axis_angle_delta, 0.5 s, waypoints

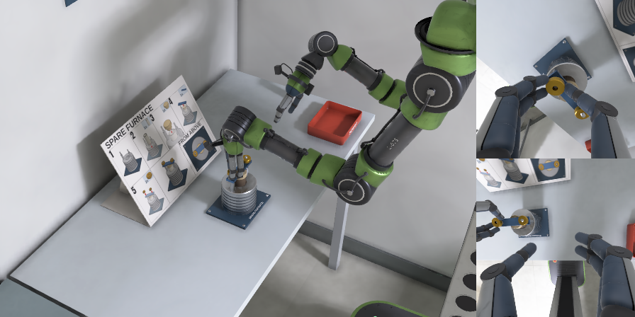R 540 -55 283, 31 11 -94, -2 -99 -12, 60, tips 0 -39 145, 12 38 147, -12 38 147. L 609 143 178, 0 0 -100, 68 -74 0, 23, tips 0 21 145, 12 -19 147, -12 -19 147. Base. Camera -64 1462 1484, 34 -68 -65, -89 -45 1

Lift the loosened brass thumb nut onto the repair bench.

right position: 0.9 1.7 -1.0; rotation: 0.59 0.80 0.14 3.4; gripper: 6.0; thumb: 0.0 0.0 0.0; index: 0.0 0.0 0.0; middle: 0.0 0.0 0.0
left position: 0.1 1.6 3.3; rotation: 0.03 -0.08 1.00 3.2; gripper: 0.8; thumb: 0.0 -0.6 -0.1; index: 0.0 0.3 -0.1; middle: 0.0 0.0 0.0
base: 0.0 0.0 0.0
